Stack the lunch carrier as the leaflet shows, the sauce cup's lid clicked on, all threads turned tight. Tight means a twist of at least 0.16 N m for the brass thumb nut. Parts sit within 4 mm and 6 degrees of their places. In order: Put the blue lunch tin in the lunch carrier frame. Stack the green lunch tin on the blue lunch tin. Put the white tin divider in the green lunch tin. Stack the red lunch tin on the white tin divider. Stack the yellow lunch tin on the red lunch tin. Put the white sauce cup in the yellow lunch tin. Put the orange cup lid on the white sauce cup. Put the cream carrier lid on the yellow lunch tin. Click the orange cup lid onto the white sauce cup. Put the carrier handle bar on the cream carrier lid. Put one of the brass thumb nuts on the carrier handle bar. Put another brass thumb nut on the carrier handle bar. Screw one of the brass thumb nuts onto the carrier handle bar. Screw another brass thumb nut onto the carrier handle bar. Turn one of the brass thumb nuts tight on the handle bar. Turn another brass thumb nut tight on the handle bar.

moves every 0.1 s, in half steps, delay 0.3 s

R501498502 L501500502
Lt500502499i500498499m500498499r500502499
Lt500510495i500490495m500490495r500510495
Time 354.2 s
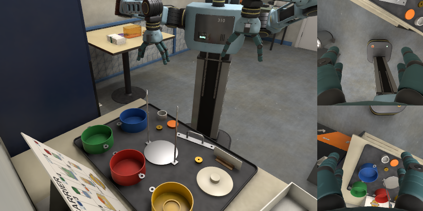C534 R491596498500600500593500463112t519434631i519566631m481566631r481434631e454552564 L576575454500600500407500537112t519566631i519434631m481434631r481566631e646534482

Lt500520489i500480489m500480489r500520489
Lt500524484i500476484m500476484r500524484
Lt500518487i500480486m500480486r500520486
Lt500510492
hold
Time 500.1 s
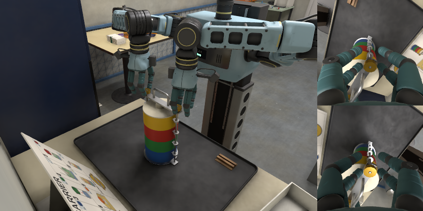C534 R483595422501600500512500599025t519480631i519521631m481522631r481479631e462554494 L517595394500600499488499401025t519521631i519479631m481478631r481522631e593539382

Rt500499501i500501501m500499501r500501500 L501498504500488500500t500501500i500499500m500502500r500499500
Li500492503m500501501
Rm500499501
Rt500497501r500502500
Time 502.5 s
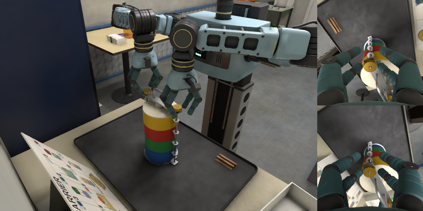C534 R485595425501600500579499562033t519475631i519525631m481525631r481477630e461552497 L515595391500600500421500438033t519524631i519475631m481476630r481524631e591543381

R497498480498346501500t500506500i500495500m500495500r500505500 L505498526502346499500t500495500m500505500r500495500
R499500492498424501500t500504499i500494499m500494499r500506499 L503500514502424499500t500497499i500504499m500504499r500496499
R500498506498520501500t500511496i500483494m500483494r500517494 L502500499500520500500t500487495i500518493m500519493r500481493
R504498518500600500500t500500499i500499500m500498500r500503500 L500500487500600500500t500479490i500531485m500532484r500469485
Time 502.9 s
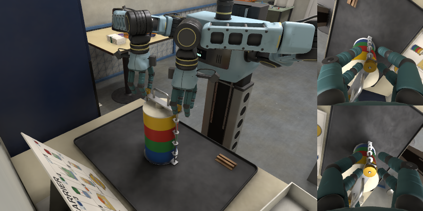C534 R483595421501600500503500600023t519481631i519520631m481521631r481479631e462554494 L517595395500600500497500400024t519520631i519479631m481479631r481521631e593539382

R507498525500640500500t500497501 L495498481500640500500t500481491i500528485m500533483r500468484
R511498526500656500500e493482517 L491498480500656500500t500510505i500488506m500500501r500500501e488522491
R515500524500662500500r500504500 L487498481500662500500i500486506e483518495
R518500521502664499500 L482498485498664501500t500510504
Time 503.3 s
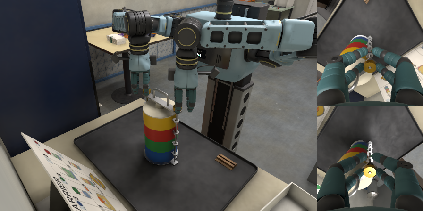C534 R483595422500600500519500598011t519486630i519513629m481519631r481480631e462554495 L517595394500600500481500402000t519507626i519496625m481482630r481518630e593541381

R522500515502664499500r500505499 L480500490498664501500m500502500
R525500510502664499500m500498499 L475500496498664501500
R525498506500654500500t500495500i500505500m500502499r500501498 L477500502500654500500t500505500i500494500m500499499r500502500
R513500506500576500500t500493500i500507500m500505499r500498498 L489500504500576500500t500507500i500493500m500496499r500505500
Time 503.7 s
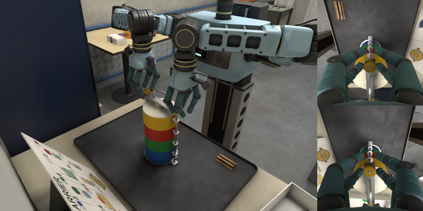C534 R486595425500600499587500549019t519482631i519518631m481519631r481479632e461551497 L515595391500600500413500451017t519517631i519484630m481480632r481520632e590544381

R498500505500480500500m500505499r500498498 L505500502500480500500m500495499r500505499e503494501
R486498503499402498500m500504500r500498499 L518498502498400501500r500504499
R480498499500360500500m500502500r500498500 L524498506498360501500m500498500r500501500
R478500493500344500500r500498501 L523498511500344500500
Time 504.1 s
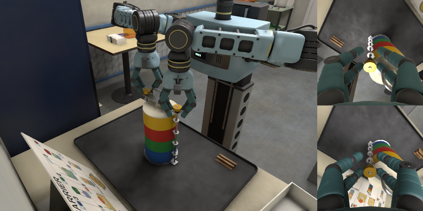C534 R488595426500600500599500485029t519477631i519522631m481522631r481478631e462549497 L512595390501600500401501515029t519523631i519478631m481478631r481523632e587546380

R479500488500338500500 L522498515500338500500
R481500483500336500500 L519498519500336500500m500501500e515478507
R487500481498336501500t500505500i500495500m500496500r500504500 L515498524500336500500t500495500i500504500m500505500r500495500e512474509
R493498479498336501500r500505500 L510500528500336500500r500494500e504472511
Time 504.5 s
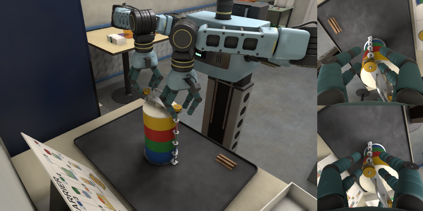C534 R485595425500600500585500553033t519475631i519524631m481525631r481476631e461552497 L515595391500600500415500447033t519525631i519476631m481475631r481525631e591543381

R497500480498340501500t500505500i500495500r500505500 L506500528500342500500t500495500i500504500m500505500r500494500e498472513
R500498483498380501500t500503500i500497500m500496501r500501500 L501500521500380500500t500497499i500503499m500504499r500495498e495480510
R501498491498428501500t500503499i500496499m500497500r500504499 L500498513500428500500t500488495i500518493m500518493r500480492
Rt500510496i500484494m500485495r500517494 Lt500480490i500530485m500531484r500468483
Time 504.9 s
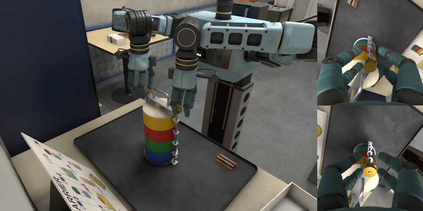C534 R483595422501600500513500599025t519479631i519521631m481522631r481478631e462554494 L517595394500600500487500401025t519520631i519479631m481479631r481521632e593539382

Rt500517492i500473487m500474487r500528487 Lt500480490i500530483m500534481r500466480
Rt500515493i500476488m500473487r500528487 L501498504500496500500t500510505i500488506m500501501r500501501
Rt500492504i500512505m500500501r500500501 Lr500501501
Rt500490505m500500501
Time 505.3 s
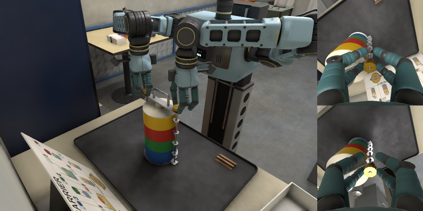C534 R483595420500600500472500596008t519487629i519511628m481519631r481481631e463555492 L517595396500600500528500404000t519507626i519496624m481481630r481517630e592538383

R499498504500506500500 L501498502500506500500t500504501
R500500511500544500500r500502500 L502500495500544500500m500503500
R500500517500592500500m500498500 L502500487500592500500r500498500
R502500523500632500500m500497500r500503499 L500500481500632500500
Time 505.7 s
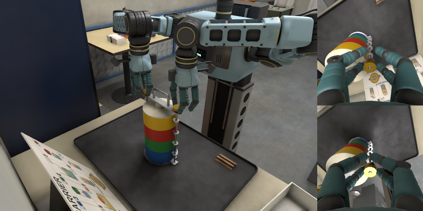C534 R483595420500600500471500596013t519484631i519513630m481520631r481480632e463555493 L517595396500600500529500404018t519518631i519484631m481480632r481520632e592538383

R505500526500652500500r500504499 L494498479500652500500m500504499r500497500
R511500526502660499500e493482517 L491498480500660500500e489522493
R515500524502662499500m500497499r500505499 L485500482500662500500r500496499e483518495
R520500520502664499500 L482500485498664501500m500505498
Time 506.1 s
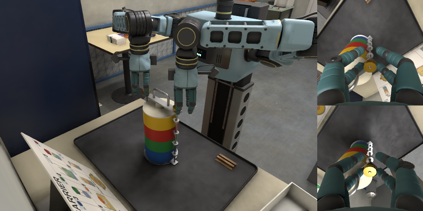C534 R483595422500600499518501598019t519482631i519518631m481520632r481480632e461554495 L517595394500600500482500402020t519518631i519482631m481480632r481520632e592541381

R522498515500664500500m500496499r500506498 L480500490498664501500r500496498
R525498510500664500500 L477498495498664501500r500496498
R525498506499654498500t500496500i500505500m500501499r500502498 L477498502500654500500t500505500i500495500m500501498r500501498
R512500504499576498500t500493500i500507500m500504499r500499498 L488498502500576500500t500506500i500493500m500498499r500503499
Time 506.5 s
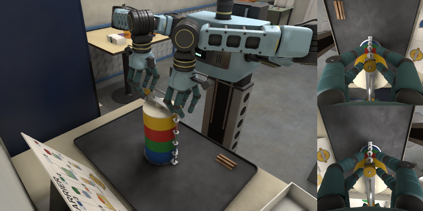C534 R486595425500600500587500549019t519482631i519518631m481519632r481480632e461551497 L515595391500600500413500451020t519518631i519482631m481480632r481519632e590544381

R498498505499480498500m500505499r500498499 L505498502501480502500m500497499r500503499e503496501
R484498504500400500500r500498499 L518498504499400503500m500497499r500503500
R478498499500360500500r500498500 L524498506498360501500m500498500
R478500493500344500500r500498500 L523500511500344500500
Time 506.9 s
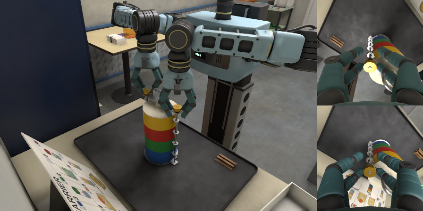C534 R488595426500600500599500485029t519477631i519522631m481521631r481479631e462549497 L512595390501600500401501515029t519523631i519478631m481479631r481522631e587546380

R479500488500338500500r500498501 L522500515500338500500m500499501e517480505
R484500485500336500500 L520500520500336500500e513476508
R487500481499336503500t500505500i500495500m500496501r500503501 L515498524500336500500t500496500i500505499m500504500r500496500e510474509
R493500479498336501500m500496500r500505500 L509498526502336499500t500495500i500506500m500505500e502474512
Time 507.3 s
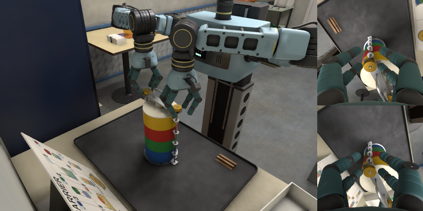C534 R485595425501600500585499553033t519475631i519525631m481524631r481477630e461552497 L515595391500600500415500447033t519524631i519475631m481476631r481524631e591544381

R497500480498346501500t500506500i500495500m500495500r500505500 L503498526502342499500m500505500
R499500492498424501500t500504499i500495499m500495499r500506499 L501500521502380499500i500503499m500503499r500497499
R500498506498520501500t500513495i500480492m500480492r500520492 L500498513500428500500t500488495i500518492m500519492r500481493
R503498520498600501500t500520490i500469484m500469484r500532484 Lt500478490i500533482m500534482r500467483
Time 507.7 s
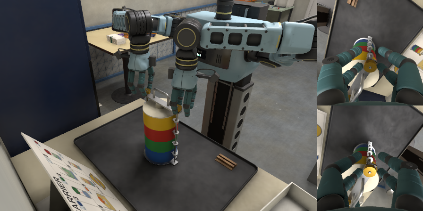C534 R483595422501600500513500599025t519479631i519521631m481522631r481479631e462554494 L517595394500600500487500401025t519520631i519479631m481479631r481521631e592539382

R507498525500640500500t500497501i500503501m500499500r500501500 L502498506t500477488i500534479m500538477r500463478
R511498526500656500500m500500501e493482517 Lt500510504i500487506m500500501r500500501
R517498524502662499500 Lt500511505i500484507
R520498520502664499500m500499501r500503500 Lm500500501r500500501
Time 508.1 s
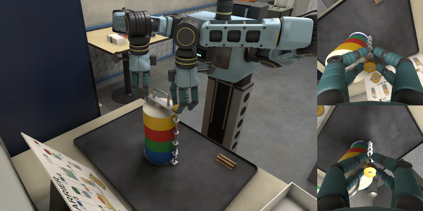C534 R483595423500600499529500596000t519491627i519504625m481518630r481481631e461554495 L517595396500600500529500404000t519508626i519498624m481482630r481518630e592538383

R522498515502666499500 Lr500498501
R525500510500664500500i500502501m500498500r500504499 Li500497501m500502500
R525500506500654500500t500495500i500506500m500503499r500499499 Lr500497500
R514500503500576500500t500494500i500507500m500505499r500497499 Lm500503499
